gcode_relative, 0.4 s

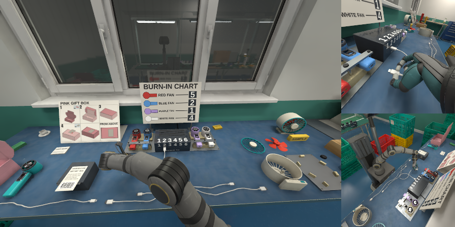R 457 295 55, 57 0 -82, 1 -100 1, 2, tips 16 28 90, 18 48 92, 5 38 52. Base. Camera 29 156 618, 85 -4 -53, -4 -100 0

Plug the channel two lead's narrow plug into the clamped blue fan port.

G91 G1 X35.5 Y-1.6 Z-9.3 A-1.4 B0.9 C-0.4 S0.0
M100 (thumb) -0.2 2.1 -0.5
M100 (index) -0.3 -1.1 -1.0
